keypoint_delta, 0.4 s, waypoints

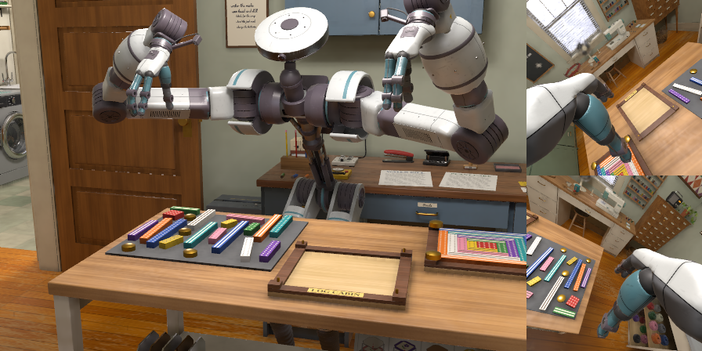R -311 205 1755, 0 100 0, -46 0 -89, 119, tips 21 -14 152, 30 130 154, 6 130 155. L 303 150 1382, 0 100 0, 46 0 89, 119, tips 21 14 152, 30 -130 154, 6 -130 154. Base. Camera 1383, 0 23 97, 100 1 0

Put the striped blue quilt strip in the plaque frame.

R500500500 L500500500489499480510500521i493500499m501566468 B500500500
